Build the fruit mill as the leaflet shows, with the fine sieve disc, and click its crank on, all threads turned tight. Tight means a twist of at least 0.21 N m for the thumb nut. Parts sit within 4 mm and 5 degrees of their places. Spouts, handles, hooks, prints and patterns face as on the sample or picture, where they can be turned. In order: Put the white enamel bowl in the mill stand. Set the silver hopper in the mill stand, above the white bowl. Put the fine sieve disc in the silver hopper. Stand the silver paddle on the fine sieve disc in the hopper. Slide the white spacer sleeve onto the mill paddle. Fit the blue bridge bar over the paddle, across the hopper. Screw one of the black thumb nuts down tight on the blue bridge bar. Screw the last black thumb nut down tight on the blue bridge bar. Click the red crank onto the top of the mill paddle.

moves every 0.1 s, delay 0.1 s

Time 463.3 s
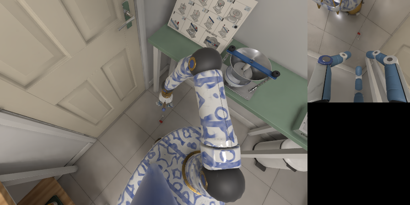C569 R522725339500600500424500565044t500470647i526515647m474515647e542586319 E540569

R501510500e501511500
R501514500e500514500
R500517500e500518500
R500520500e500520500
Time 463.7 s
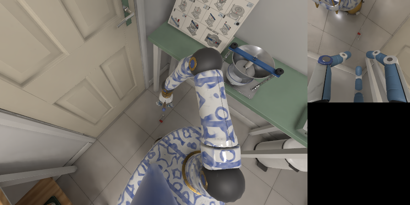C569 R522725339500600500424500565044t500470647i526515647m474515647e542585319 E540569

R500522500e499522500
R500525500e499525501
R500524500e499524501
R500520500e499520500
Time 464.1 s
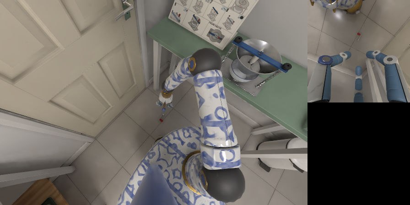C569 R522727339500600500424500565044t500470647i526515647m474515647e542586319 E540569

R500518500e500519500
R500519500e500519500
R500519500e500519500
R500519500e500519500
